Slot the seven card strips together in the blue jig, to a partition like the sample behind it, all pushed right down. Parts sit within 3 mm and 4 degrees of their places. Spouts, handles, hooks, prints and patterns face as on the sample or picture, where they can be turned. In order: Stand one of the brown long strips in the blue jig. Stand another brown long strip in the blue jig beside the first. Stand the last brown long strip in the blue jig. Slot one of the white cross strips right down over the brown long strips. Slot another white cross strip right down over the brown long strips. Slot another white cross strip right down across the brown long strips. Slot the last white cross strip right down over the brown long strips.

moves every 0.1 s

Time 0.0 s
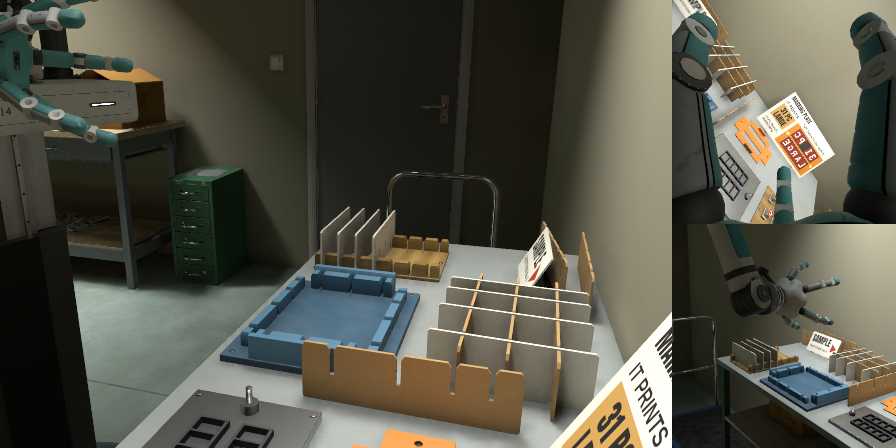C516 R429502419599512504503503400158t500410647i585472647m553573647r447573647l415472647e357406466

R499499501
B501503500
B504511500
B509522500
B513534500
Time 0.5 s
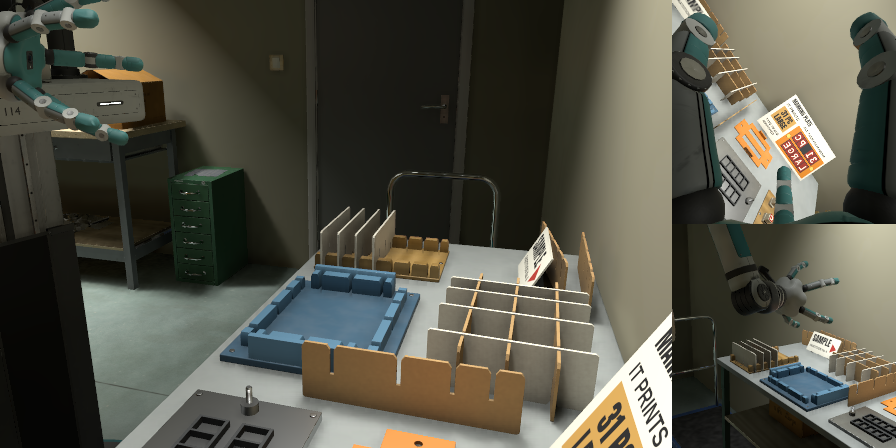C516 R434502422599512504504504400158t500410647i585472647m553573647r447573647l415472647e361406469

R504500503 B516543500
B519551501
B522557501
B523561500
B524562500
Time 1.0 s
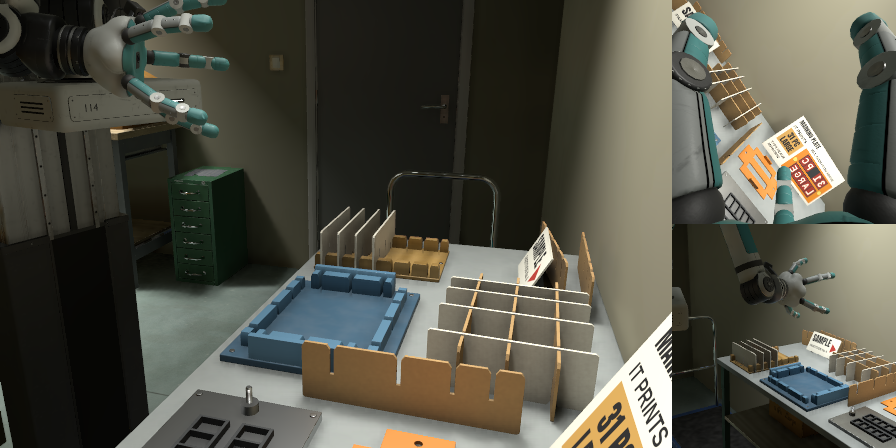C516 R460503441599513504504503400158t500410647i585472647m553573647r447573647l415472647e385406486

B524562500
B523560501
B520555501
B518548500
B515540500
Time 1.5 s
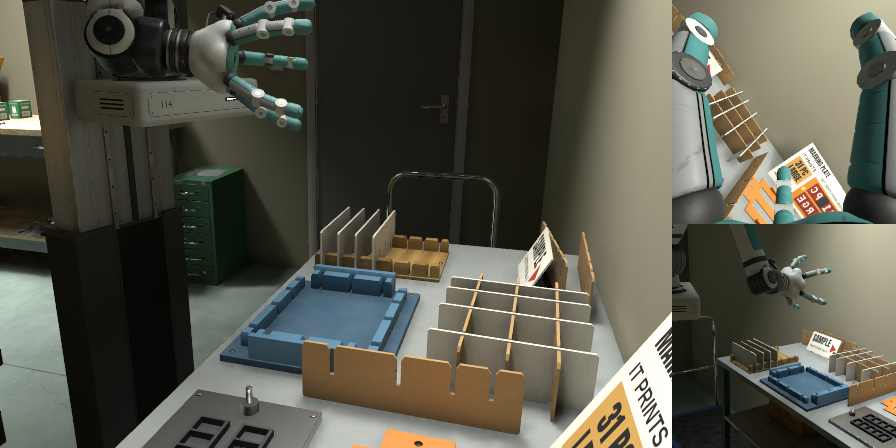C516 R486502459599513504504503400158t500410647i585472647m553573647r447573647l415472647e411406505

B512530500
B507520500
B503509500
hold
hold
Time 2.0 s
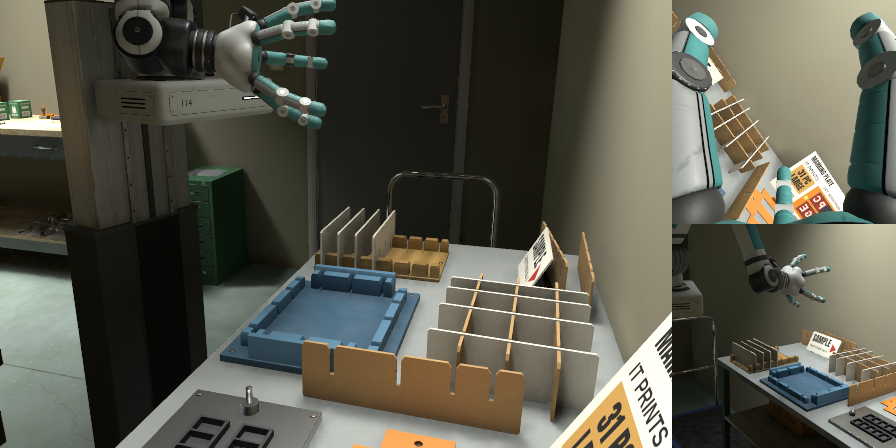C516 R492502463599512504504503400158t500410647i585472647m553573647r447573647l415472647e419406510

hold
hold
hold
hold
hold
hold
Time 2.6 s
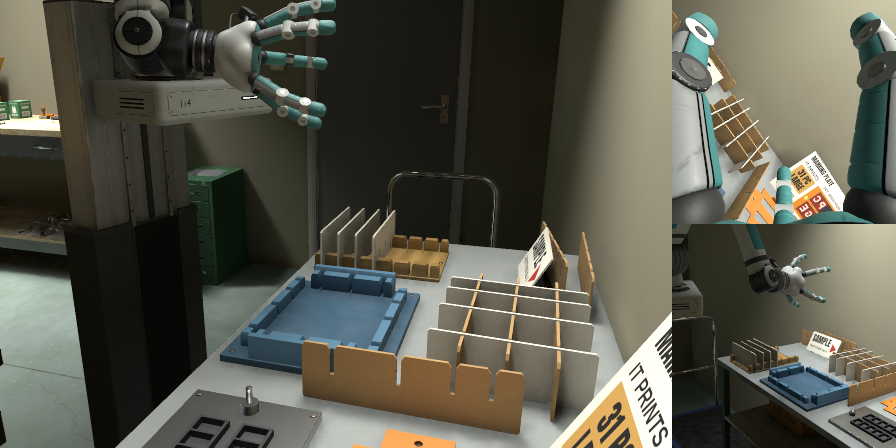C516 R492502463599513504504503400158t500410647i585472647m553573647r447573647l415472647e420406510

R500501497500502504500t500503500i497501500m498498500r502498500l503501500
R503505491500503509500t500506500i494502500m496495500r504495500l506502500
R507513479501504513500t500509500i491503500m495492500r505492500l509503500
R511520467502504516500t500510500i490503500m494491500r506491500l510503500
R512523463502504518500t500509500i490503500m494491500r506491500l510503500
